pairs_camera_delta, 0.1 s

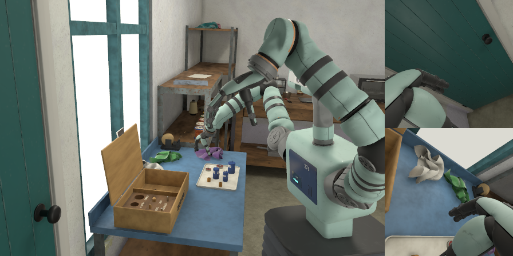R 50 117 1644, 10 95 30, -62 -17 76, 81, tips 13 -10 103, 18 89 104, 3 90 105. L 85 -13 721, -3 96 28, 98 -3 19, 81, tips 13 10 103, 18 -89 104, 3 -90 105. Base. Camera 758, 3 -96 -28

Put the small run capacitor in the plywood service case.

R: position x=+34 y=-12 z=+12 rotation rx=+4.5 ry=+9.7 rz=-4.1 thumb thumb_x=+0 thumb_y=+0 thumb_z=+0 index index_x=+0 index_y=+0 index_z=+0 middle middle_x=+0 middle_y=+0 middle_z=+0 | L: position x=+0 y=+0 z=+0 rotation rx=+0.1 ry=+0.0 rz=+0.0 | base forward=+0 left=+0 turn_left=+0.0
